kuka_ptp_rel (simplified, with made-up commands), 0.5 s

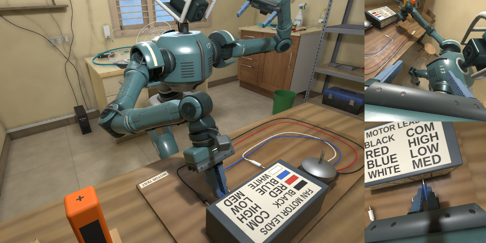R joints 63 45 -44 85 -124 90 25, 606 -327 62, 42 0 -91, 0 -100 0, 10. L joints 87 65 -22 117 -33 90 13, 243 183 384, -1 -83 -56, -93 -20 31, 110. Torso joints 259. Base. Camera 867 -602 460, -72 49 -49, 58 81 -4

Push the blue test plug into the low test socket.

R: PTP_REL {A1 1.39, A2 -1.81, A3 -0.63, A4 -3.70, A5 -0.60, A6 -0.73, A7 -1.56}
R: GRIP(0.0)
L: PTP_REL {A1 -0.03, A2 -0.07, A3 -0.08, A4 -0.07, A5 -0.09, A6 0.02, A7 -0.04}
